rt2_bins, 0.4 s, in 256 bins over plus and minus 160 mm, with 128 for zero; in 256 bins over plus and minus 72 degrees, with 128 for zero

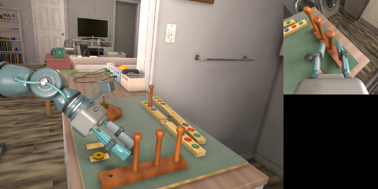R 768 -308 90, 67 -49 -56, -58 -81 0, 36. Camera 623 -685 353, 40 86 -31, 91 -40 7

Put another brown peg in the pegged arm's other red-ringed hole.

0 138 121 125 128 128 128 159
